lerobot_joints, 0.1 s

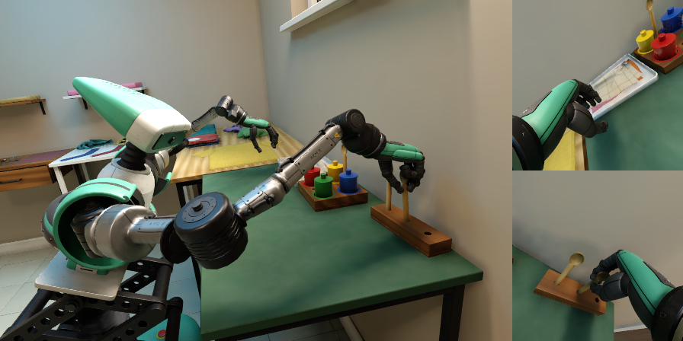R joints 127 42 -78 70 67 -64 30, 802 -252 900, 24 1 -97, 97 1 24, 3, tips 15 37 124, 24 55 125, 6 54 125, -10 40 59, -21 39 54. L joints 125 78 -68 120 76 -78 40, 587 284 902, 18 -1 -98, -98 5 -18, 41, tips 14 -19 124, 21 -75 125, 4 -75 126, -13 -75 122, -28 -77 109. Torso joints 34. Base. Camera 397 -838 1189, 12 94 -31, 98 -16 -11
{"right_j1.pos": 126.5, "right_j2.pos": 42.2, "right_j3.pos": -78.1, "right_j4.pos": 70.5, "right_j5.pos": 66.6, "right_j6.pos": -64.1, "right_j7.pos": 30.4, "right_grip.pos": 3, "right_thumb_x.pos": 15.5, "right_thumb_y.pos": 37.0, "right_thumb_z.pos": 123.7, "right_index_x.pos": 23.9, "right_index_y.pos": 55.2, "right_index_z.pos": 125.4, "right_middle_x.pos": 6.0, "right_middle_y.pos": 54.3, "right_middle_z.pos": 124.7, "right_ring_x.pos": -9.5, "right_ring_y.pos": 40.2, "right_ring_z.pos": 59.4, "right_little_x.pos": -21.1, "right_little_y.pos": 39.5, "right_little_z.pos": 54.1, "left_j1.pos": 125.1, "left_j2.pos": 77.5, "left_j3.pos": -68.4, "left_j4.pos": 120.0, "left_j5.pos": 75.8, "left_j6.pos": -78.0, "left_j7.pos": 40.0, "left_grip.pos": 43, "left_thumb_x.pos": 14.4, "left_thumb_y.pos": -18.8, "left_thumb_z.pos": 124.4, "left_index_x.pos": 21.0, "left_index_y.pos": -74.8, "left_index_z.pos": 125.5, "left_middle_x.pos": 3.9, "left_middle_y.pos": -74.6, "left_middle_z.pos": 125.6, "left_ring_x.pos": -13.0, "left_ring_y.pos": -75.2, "left_ring_z.pos": 121.7, "left_little_x.pos": -27.9, "left_little_y.pos": -76.9, "left_little_z.pos": 109.4, "t1.pos": 34.3, "forward.pos": 0.0, "left.pos": 0.0, "turn_left.pos": 0.0}

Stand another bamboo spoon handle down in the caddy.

{"right_j1.pos": 126.8, "right_j2.pos": 42.0, "right_j3.pos": -77.9, "right_j4.pos": 70.3, "right_j5.pos": 66.7, "right_j6.pos": -64.4, "right_j7.pos": 30.3, "right_grip.pos": 0, "right_thumb_x.pos": 16.5, "right_thumb_y.pos": 47.2, "right_thumb_z.pos": 120.4, "right_index_x.pos": 22.0, "right_index_y.pos": 49.8, "right_index_z.pos": 123.1, "right_middle_x.pos": 5.5, "right_middle_y.pos": 49.2, "right_middle_z.pos": 121.9, "right_ring_x.pos": -9.5, "right_ring_y.pos": 41.2, "right_ring_z.pos": 57.4, "right_little_x.pos": -21.1, "right_little_y.pos": 40.4, "right_little_z.pos": 52.1, "left_j1.pos": 125.1, "left_j2.pos": 77.5, "left_j3.pos": -68.4, "left_j4.pos": 120.0, "left_j5.pos": 75.8, "left_j6.pos": -78.0, "left_j7.pos": 40.0, "left_grip.pos": 43, "left_thumb_x.pos": 14.6, "left_thumb_y.pos": -19.2, "left_thumb_z.pos": 124.4, "left_index_x.pos": 21.0, "left_index_y.pos": -74.9, "left_index_z.pos": 125.5, "left_middle_x.pos": 4.0, "left_middle_y.pos": -73.8, "left_middle_z.pos": 125.6, "left_ring_x.pos": -13.0, "left_ring_y.pos": -75.3, "left_ring_z.pos": 121.7, "left_little_x.pos": -27.9, "left_little_y.pos": -76.3, "left_little_z.pos": 109.4, "t1.pos": 34.3, "forward.pos": 0.0, "left.pos": 0.1, "turn_left.pos": 0.0}
